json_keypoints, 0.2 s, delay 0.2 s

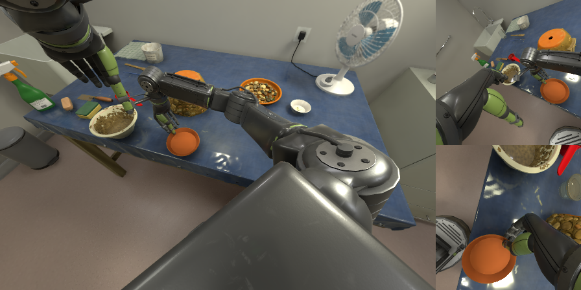R 524 -139 852, -56 -15 -81, 78 20 -59, 0, tips 16 40 124, 20 55 125, 4 55 125, -12 50 122, -28 52 109. L 422 -42 1149, 0 0 -100, -100 0 0, 96, tips 15 12 123, 21 -106 124, 4 -106 125, -13 -107 122, -28 -104 102. Camera 81 -44 1347, 45 -34 -82, -60 -80 0
{"right": {"points": [591.4, -120.0, 949.6, 515.8, -140.6, 858.2, 531.5, -136.5, 846.4], "thumb": [15.6, 40.4, 123.7], "index": [20.3, 54.9, 125.3], "middle": [4.0, 55.0, 125.1], "ring": [-12.1, 49.9, 121.8], "little": [-27.6, 51.6, 109.4]}, "left": {"points": [422.1, -42.4, 1269.0, 363.9, -42.2, 1149.1, 479.9, -42.1, 1148.9], "thumb": [15.0, 12.0, 123.1], "index": [21.1, -105.6, 124.2], "middle": [4.0, -106.2, 125.3], "ring": [-12.6, -106.9, 121.5], "little": [-28.2, -104.4, 102.2]}}

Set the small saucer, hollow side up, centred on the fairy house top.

{"right": {"points": [591.7, -128.7, 977.3, 515.7, -149.4, 886.2, 531.3, -145.3, 874.4], "thumb": [19.6, 74.1, 104.8], "index": [19.4, 34.4, 115.3], "middle": [4.6, 44.9, 120.0], "ring": [-12.3, 47.3, 120.6], "little": [-27.1, 51.7, 109.3]}, "left": {"points": [421.8, -42.6, 1269.2, 363.6, -42.4, 1149.3, 479.6, -42.3, 1149.1]}}
